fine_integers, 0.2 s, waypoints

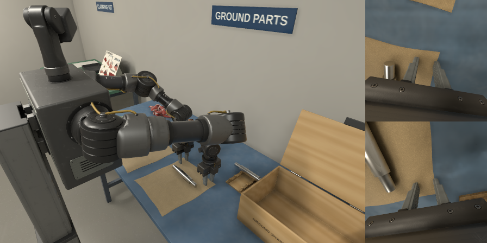R 526 -188 14, 0 0 -100, 100 -2 0, 32. L 530 14 14, 0 0 -100, 100 -1 0, 32. Base. Camera -59 -743 803, 53 69 -49, 78 -62 -1
52552,-18777,1352,22356,22018,-2,3155,52988,1354,1355,22332,22024,30,3189,0,0,0

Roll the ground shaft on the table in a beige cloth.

52294,-18750,1232,22364,22028,-17,2155,52731,1367,1238,22362,22054,10,2189,1,0,-2
